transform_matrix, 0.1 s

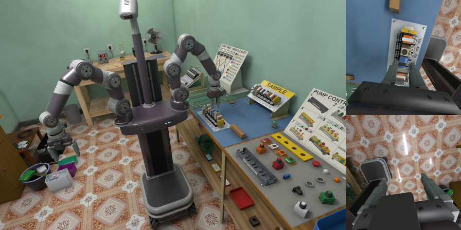R 240 -497 140, 0 0 -100, 0 -100 0, 94. L 82 423 120, 1 0 -100, 0 -100 0, 32. Base. Camera 1147 -147 776, -84 21 -51, 30 95 -10
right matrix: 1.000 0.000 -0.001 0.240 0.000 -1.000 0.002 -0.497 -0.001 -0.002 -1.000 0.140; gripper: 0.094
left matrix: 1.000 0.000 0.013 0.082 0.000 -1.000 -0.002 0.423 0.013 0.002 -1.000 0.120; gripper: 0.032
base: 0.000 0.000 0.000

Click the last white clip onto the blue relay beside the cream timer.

right matrix: 1.000 0.000 0.000 0.240 0.000 -1.000 0.001 -0.496 0.000 -0.001 -1.000 0.140
left matrix: 1.000 0.000 0.009 0.081 0.000 -1.000 0.002 0.422 0.009 -0.002 -1.000 0.111; gripper: 0.022
